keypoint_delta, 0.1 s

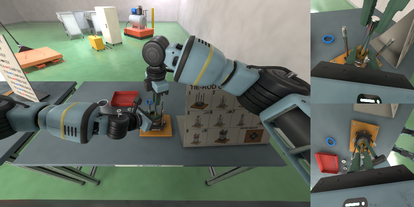R 4 316 330, 0 100 0, 41 1 -91, 13. L 2 406 328, 63 47 62, 70 0 -72, 31. Base. Head 0 45. Camera 504, 0 71 71, 100 0 0

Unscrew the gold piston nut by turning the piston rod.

R500500500513500490483500510 L500501500495499506506499495 B500500500
